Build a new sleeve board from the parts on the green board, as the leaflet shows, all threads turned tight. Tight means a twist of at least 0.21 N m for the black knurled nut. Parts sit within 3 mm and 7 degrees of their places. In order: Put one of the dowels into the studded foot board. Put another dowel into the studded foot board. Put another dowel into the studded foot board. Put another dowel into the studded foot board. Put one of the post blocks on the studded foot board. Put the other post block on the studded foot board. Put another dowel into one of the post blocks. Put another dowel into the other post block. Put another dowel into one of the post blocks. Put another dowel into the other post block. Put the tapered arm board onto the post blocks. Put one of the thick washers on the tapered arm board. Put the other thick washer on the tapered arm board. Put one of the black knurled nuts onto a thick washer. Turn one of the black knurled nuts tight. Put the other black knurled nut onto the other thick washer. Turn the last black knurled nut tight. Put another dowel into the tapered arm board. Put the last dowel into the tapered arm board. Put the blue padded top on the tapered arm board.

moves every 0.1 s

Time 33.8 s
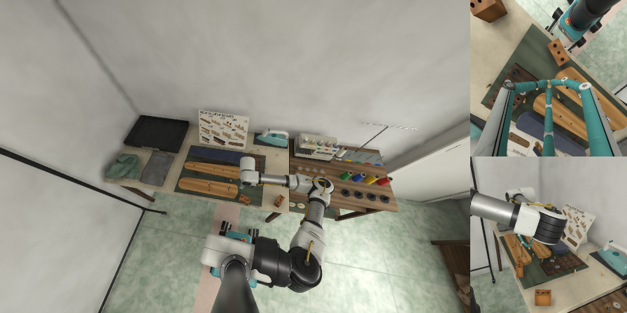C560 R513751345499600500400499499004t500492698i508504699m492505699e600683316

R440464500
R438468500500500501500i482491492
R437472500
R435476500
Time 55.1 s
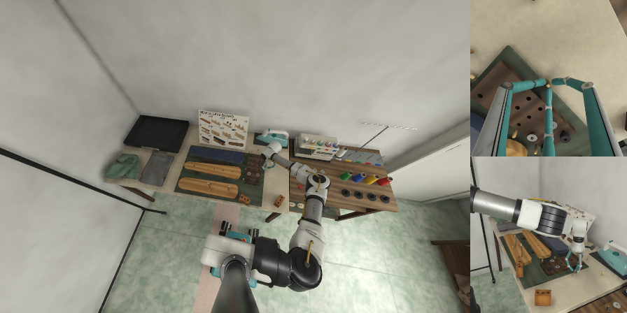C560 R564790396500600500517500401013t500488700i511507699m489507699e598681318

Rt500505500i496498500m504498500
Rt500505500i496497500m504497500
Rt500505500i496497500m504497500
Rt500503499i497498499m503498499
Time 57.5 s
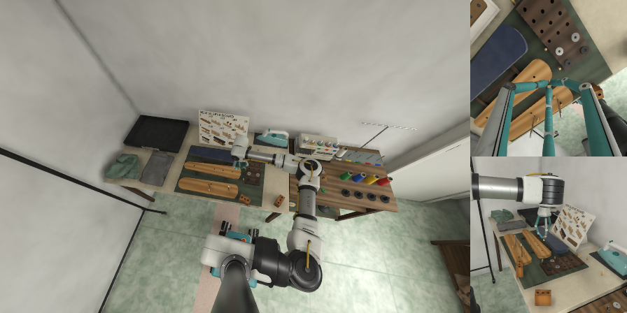C560 R505751376500600498518498402004t500492699i508505699m492505699e583663329

R435485478499499500500
R434486478499499500500
R434489478
R433492478499500500500
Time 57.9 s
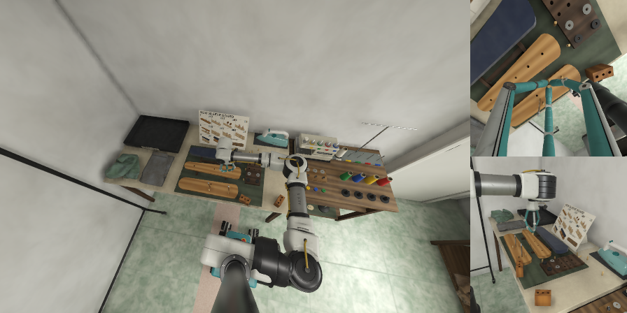C560 R483747369500600497519497402004t500492699i508505699m492505699e568662333

R433497478e446500506
R434501478
R436510478
R441520480
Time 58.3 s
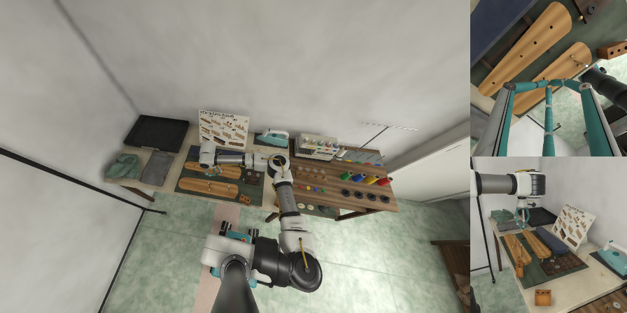C560 R462748361501600496518496402004t500492699i508505699m492505699e550662334

R455537484499500500500
R470551490t500511496i483490492m517491492
R485561495
R494562497e484532491
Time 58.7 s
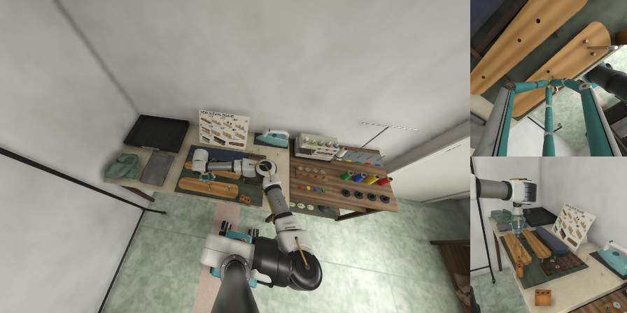C560 R453765358501600494518494402004t500492699i508505699m492505699e538672331

R499553498
R500540499
R500523499
R500511499
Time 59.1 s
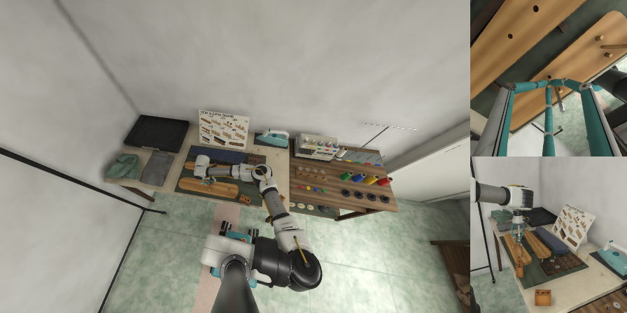C560 R453779358501600495519495402004t500492699i508505699m492505699e534680329

hold
hold
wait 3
R501499499
R502499499
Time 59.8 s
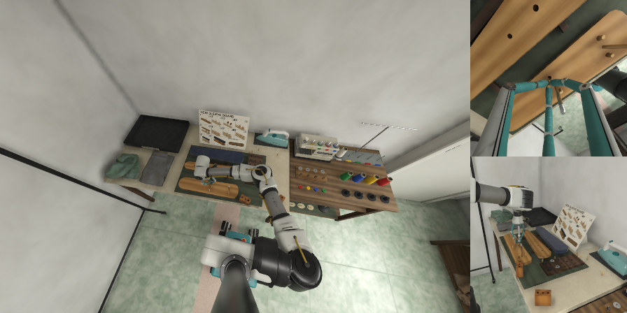C560 R453779358501600495518495402004t500492699i508505699m492505699e534680329

hold
hold
hold
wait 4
R500503498502500499500
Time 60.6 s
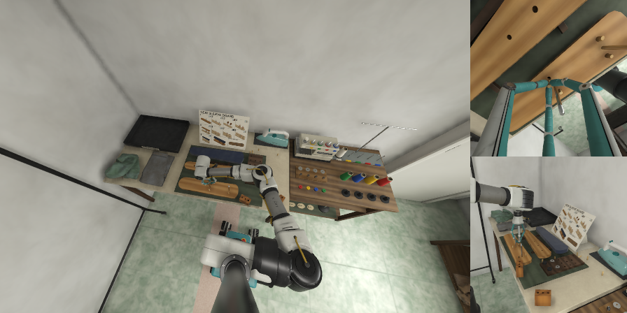C560 R453779358501600495518495402004t500492699i508505699m492505699e535680329

R501506498503500499500
R501509497
R501509498
R501509499i482491491
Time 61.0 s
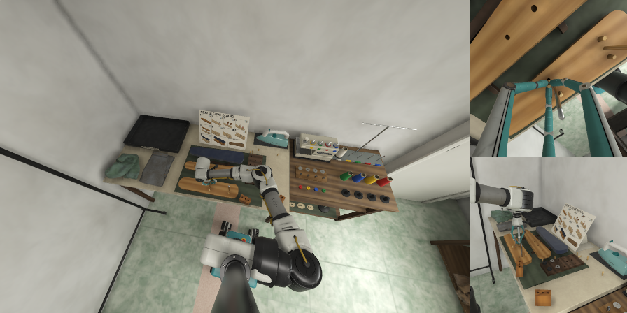C560 R453782358502600497518497402004t500492699i508505699m492505699e535681328

R500508500
hold
hold
hold
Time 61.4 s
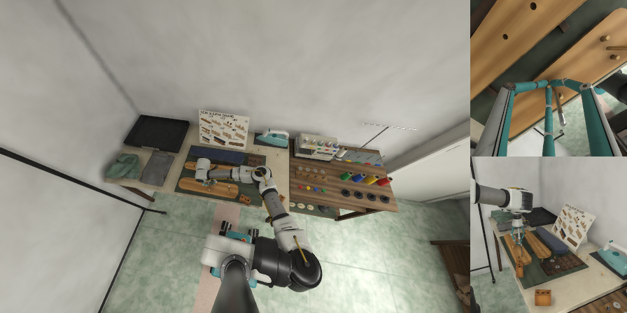C560 R453784358501600498518497402004t500492699i507505698m492505699e534683328

R500498499500506500500
R500496499500514500500
R500496499500528500500
R500496499500538500500
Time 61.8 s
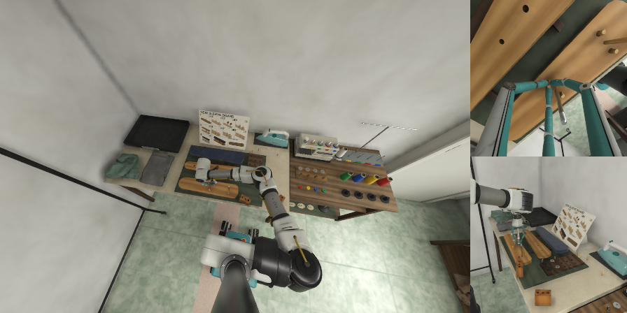C560 R454783358501600497505497400004t500492699i507505698m492505699e535683328

R500497499500545500500e504505499
R501498499500545500500
R500499499501537500500
R500500499500528500500
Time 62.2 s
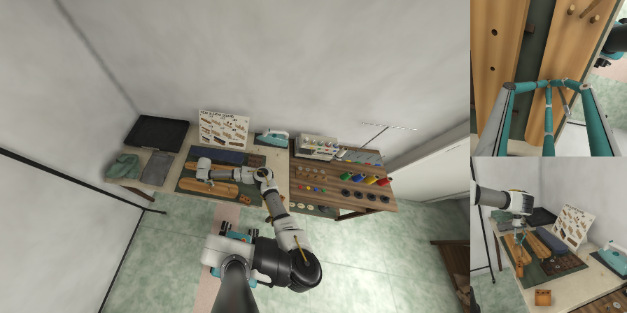C560 R454783358499600497456497410004t500492699i507505698m492505699e537685328

R500502499500516500500
R500504499
R500504499
hold
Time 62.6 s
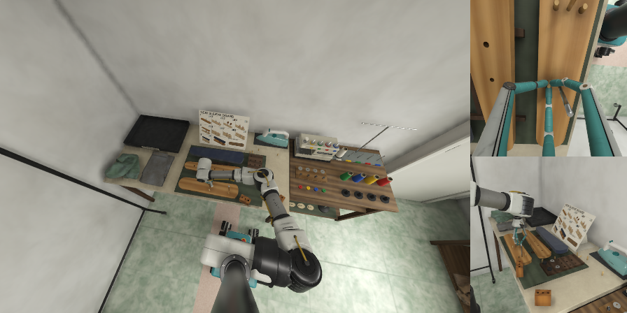C560 R454784358499600497444497417004t500492699i507505698m492505699e537687327

hold
Ri483490492m517490492
hold
hold
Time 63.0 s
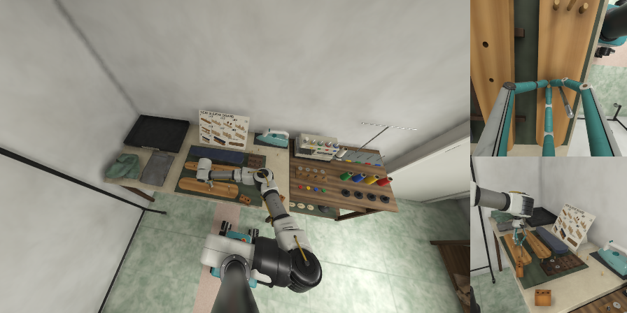C560 R454784358499600497444497417004t500492699i507505698m492505699e537687327

R500501499
R500503499
R500505499
R500505499
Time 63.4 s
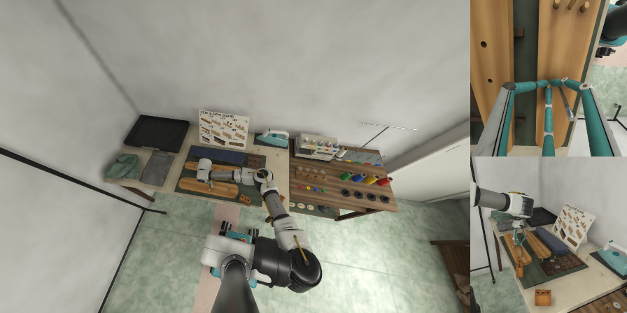C560 R454785358499600497444497417004t500492699i507505698m492505699e537687327

hold
hold
R499500499
hold
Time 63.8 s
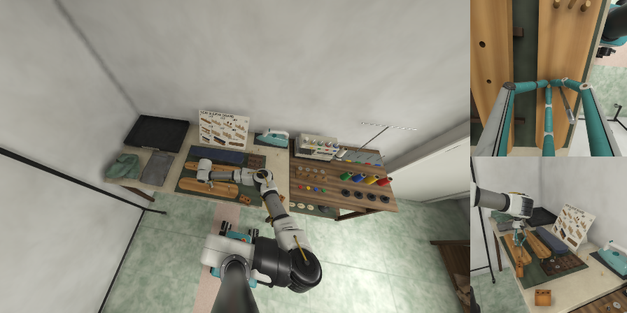C560 R454786358499600497444497417004t500492699i507505698m492505699e536688327

hold
R500500499
Rt500506499i492495497m509495497
R500499499t500501500i500500501m500500501
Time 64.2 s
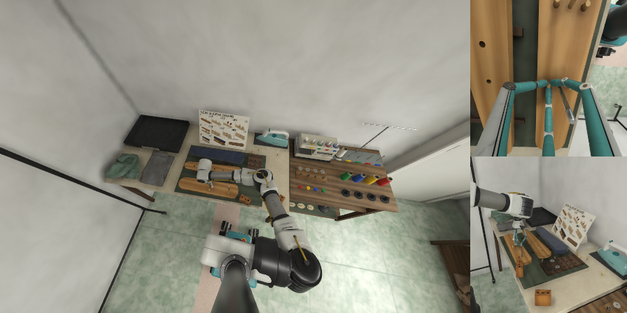C560 R454786358499600497444497417005t500491699i508505699m492505699e536688327

Rt500499500i501501500m499501500
Rt500499499i501501499m499501499
Rt500498499i501501499m499501499
Rt500497500i502501500m498501500
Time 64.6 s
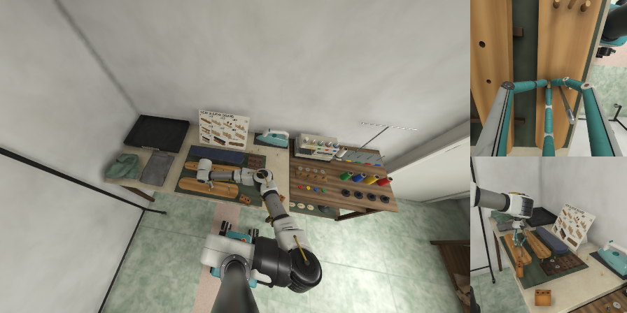C560 R454786358499600497444497417010t500489699i510506698m490506699e536688327

R500492499t500491500i507504500m493504500
R500480499500501499500t500486501i512507501m488507501
R509468497500505499500t500482501i516509501m485509501
R525461493501512499500t500482501i517509501m484509501e535479511
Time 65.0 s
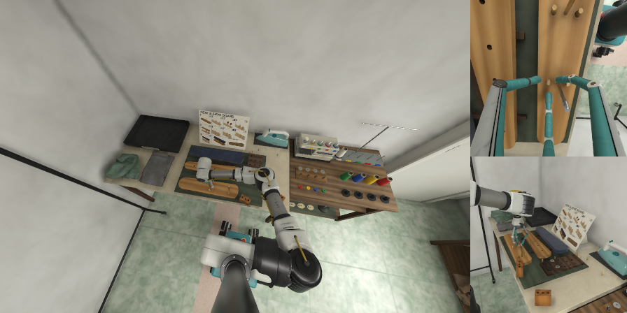C560 R455780357500600497442498419042t500472700i523514699m477514700e538685328

R543461488501519499500t500483500i516509500m484509500e554480511
R556466485501523500500e567484507
R564474483500525500500e571489501
R567480482500525500500t500498500
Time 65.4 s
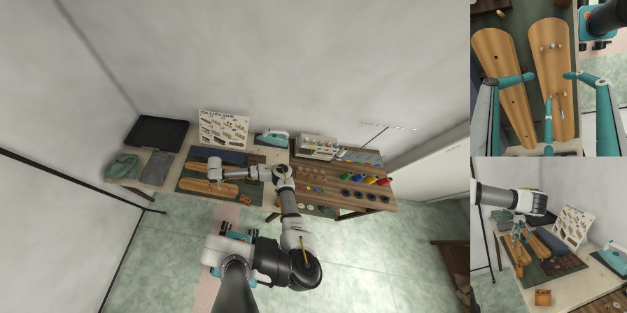C560 R474769353499600499422499437071t500458700i537521699m463521700e559680331

R568484482500525499500
R568488481499525499500
R568490481499525499500
R568492481500524499500
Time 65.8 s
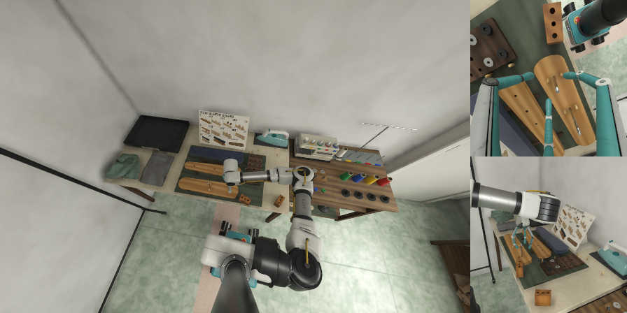C560 R496765347499600499407499462072t500458700i537521699m463521700e582679326

R568493481500524499500e563495473
R567494481500524499500
R567495482500525499500
R568497482500525499500
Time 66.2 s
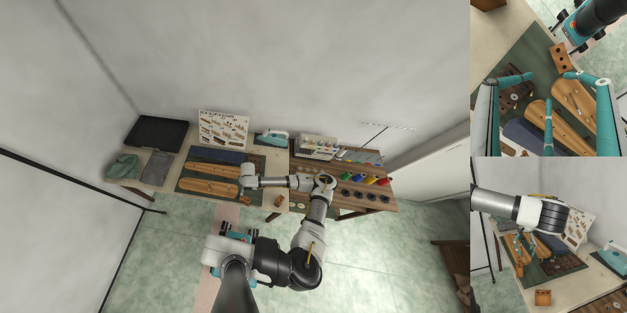C560 R519763342499600500401499490072t500458700i537521699m463521700e604677316

R568498482500525499500
R568499481500525499500
R568500481500525499500e552492446
R568501481500525499500e549490443
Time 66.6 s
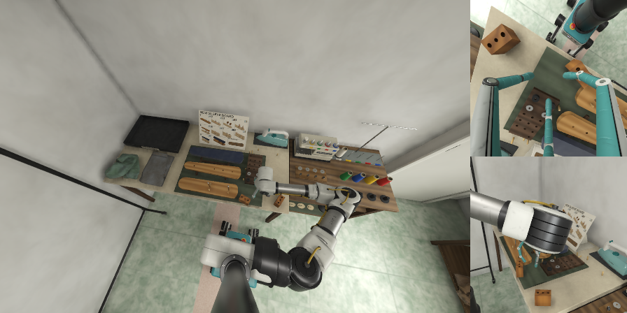C560 R543763336500600501402500519072t500458700i537521699m463521700e622676300

R568503481500524499500
R567506482500524499500
R566509482501524500500
R564513483501524500500
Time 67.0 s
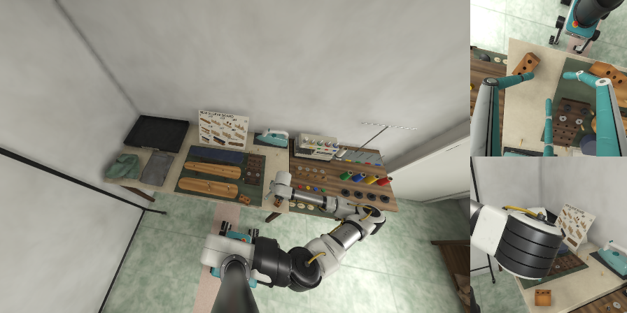C560 R565766331500600501411499546072t500458700i537521699m463521700e636673280

R553518485501520500500
R534523490500514499500
R516522495
hold
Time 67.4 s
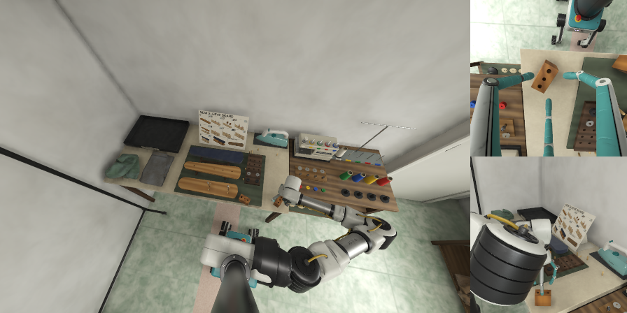C560 R577773328500600501420500559072t500458700i537521699m463521700e640674268

R500505500
hold
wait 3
R498499499
R497499499
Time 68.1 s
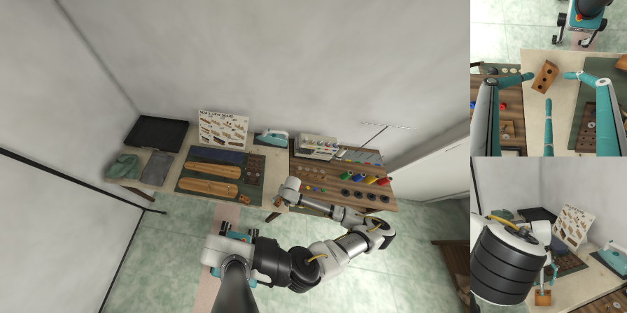C560 R577774328501600501420500559072t500458700i537521699m463521700e640674268

hold
hold
hold
R500506500500501501500t500503500i498499500m503498500
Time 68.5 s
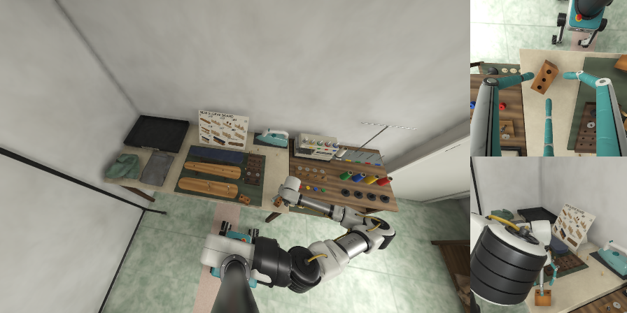C560 R577774328501600501420500559072t500458700i537521699m463521700e640675268

R501512501t500504499i495497499m505497499e500501499
R502519501t500511498i487492498m513492498
R501520501t500502500i497498500m503498500
R499520500499500500500t500498501i503502501m497502501
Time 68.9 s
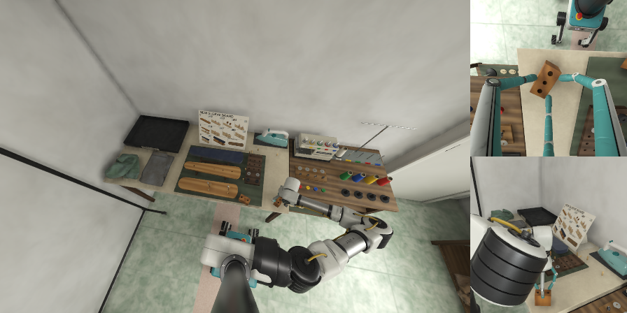C560 R578780329500600501420499560055t500464699i529517699m471517699e640676269

R498518500t500495501m493504501
R498512499
R499506499
hold
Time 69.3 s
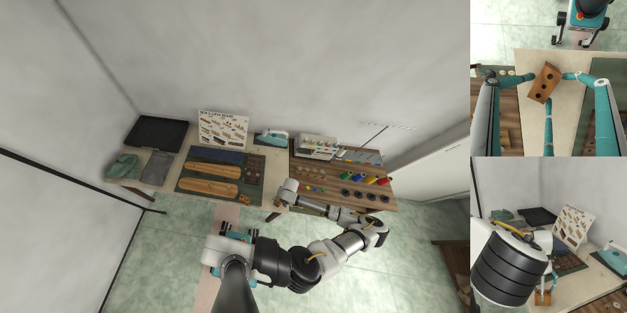C560 R577784329500600500420500560066t500460699i534520699m466520699e639678270

hold
hold
Rt500505500i496497500m504497500
hold
Rt500505500i496497500m504498500
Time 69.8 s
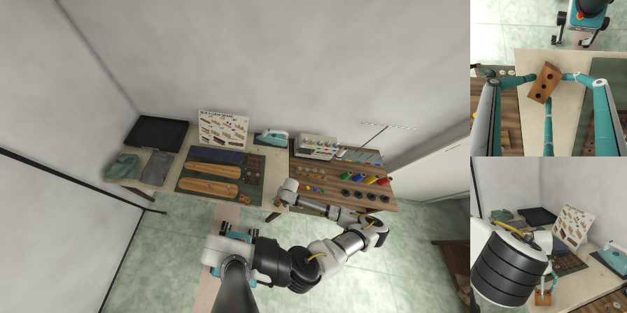C560 R577784329500600500420500560058t500464699i531517699m469518700e639678270

Rt500501500i496498500m505498500
Rt500499500i496498500m505498500
Rt500499500i496498500m504497500
Ri496497500m504497500
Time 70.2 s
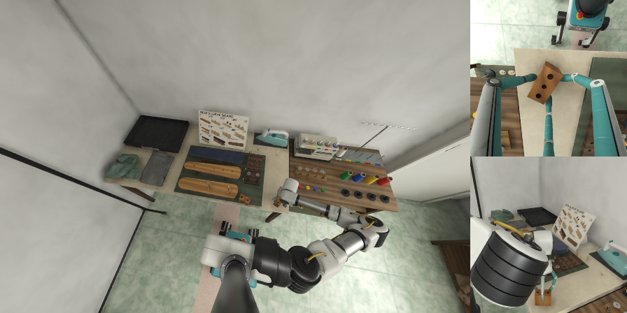C560 R577784329500600500420500560052t500464699i527516700m474516700e639678270

Ri496497500m504497500
Ri496497500m500499500
Ri496497500m499500500
Ri495497500
Rt500511498i489493497m513492497
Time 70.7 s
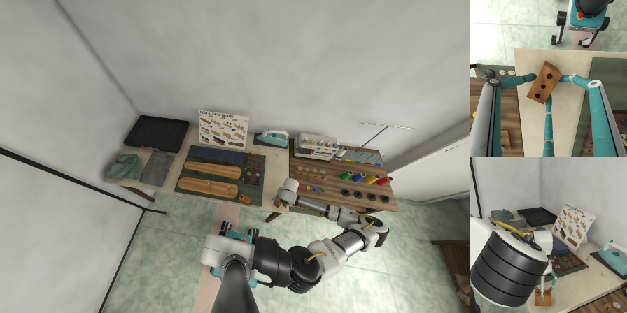C560 R577784329500600500420500560049t500463700i522513700m475515700e639678270

Rt500522495i477486491m526485491
R499499499t500531491i470480486m534480486
R499492499t500531491i477480488m522481489
R499480499t500532491i480480489m519481490
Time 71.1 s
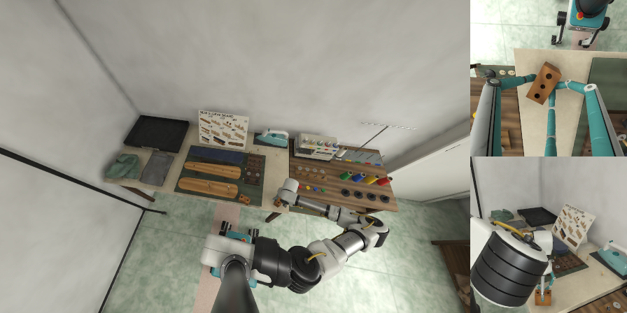C560 R577784328500600500420500560028t500465699i505512695m495512695e639678270

R494464501500499500500t500531492m518481491
R484450502500497500500
R471445505500495500500e499481515
R458446508500493499500
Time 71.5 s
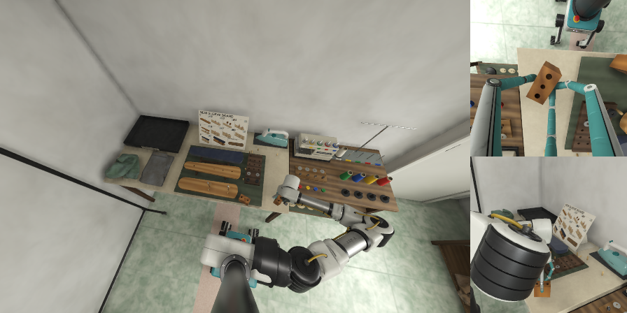C560 R573770329499600500419499558027t500465699i505512695m496512695e639673271

R448453510500493499500
R441460511500493499500
R437465511500493499500
R435470511499493499500e467495556
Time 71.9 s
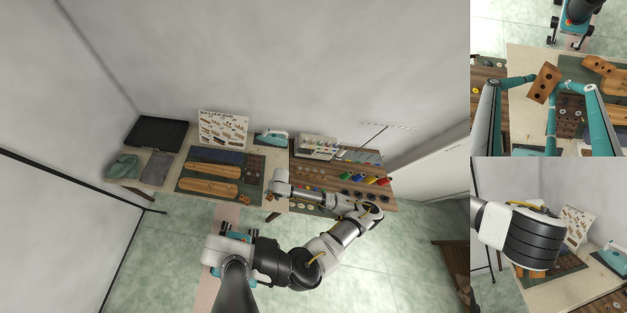C560 R555756333500600501414500551027t500465699i505512695m496512695e633671287

R433474512499493499500e462494557
R432477512499493499500e457493556
R431480513500493500500
R430481513500493500500i482481490m515480490
